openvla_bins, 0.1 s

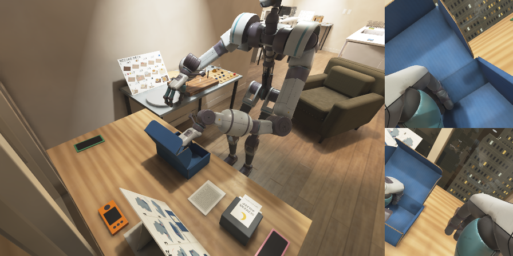R -102 -151 1074, -16 85 51, -68 27 -68, 49, tips 21 23 153, 30 93 155, 6 93 155. L -68 150 974, -21 87 45, 66 -21 72, 39, tips 22 -29 153, 29 -88 155, 6 -88 154. Base. Camera 751, 4 -79 -62

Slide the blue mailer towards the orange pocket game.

128 128 128 128 128 128 106 128 128 128 128 128 128 128 128 128 121 133 122 128 128 128 90 128 128 128 128 128 128 128 128 128 128 128 128
